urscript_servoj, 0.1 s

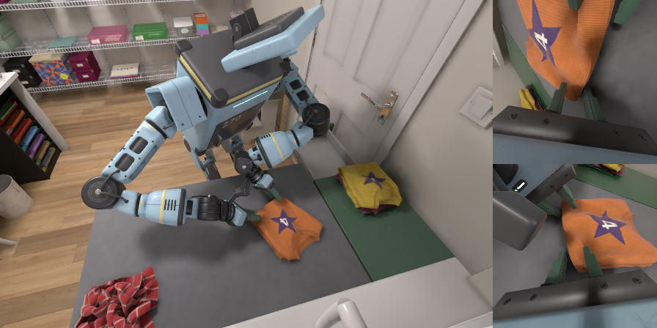R joints 53 71 -57 125 -97 29 -60, 400 -188 786, 29 73 -62, 93 -6 36, 32. L joints 110 -16 -115 97 53 -105 32, 401 -69 788, 62 30 -73, -77 6 -63, 32. Torso joints 384. Base. Camera 717 -516 1553, -51 46 -73, 67 74 0
servoj([0.9302, 1.2338, -0.9885, 2.1884, -1.6855, 0.5133, -1.0557]) # right
rq_move(180) # right
servoj([1.9195, -0.2759, -2.0084, 1.6963, 0.9235, -1.8243, 0.5541]) # left
rq_move(180) # left
set_torso([0.384])
set_base([0.000, 0.000, 0.0000])

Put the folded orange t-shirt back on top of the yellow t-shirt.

servoj([0.9366, 1.2210, -0.9871, 2.1674, -1.6689, 0.5215, -1.0758]) # right
rq_move(196) # right
servoj([1.9183, -0.2732, -2.0097, 1.6781, 0.9207, -1.8095, 0.5385]) # left
rq_move(194) # left
set_base([0.000, 0.000, -0.0002])
